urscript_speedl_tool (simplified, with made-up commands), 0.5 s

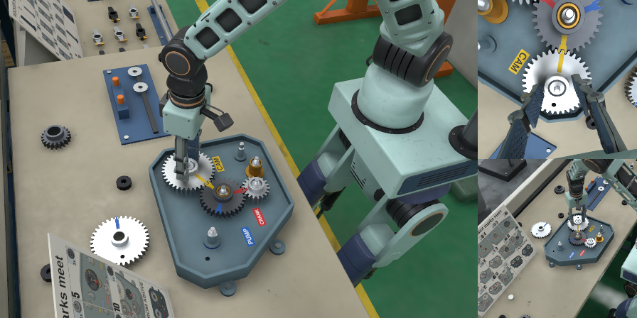R -55 752 636, -1 100 0, -30 0 -95, 49. Base. Camera 828, 5 75 65, 100 -7 0

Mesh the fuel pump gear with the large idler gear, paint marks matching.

speedl(in_tool([-0.007, 0.017, -0.064, 0.00, 0.00, -0.05]), a=5)
rq_move(164)
set_base([0.000, 0.000, 0.000])
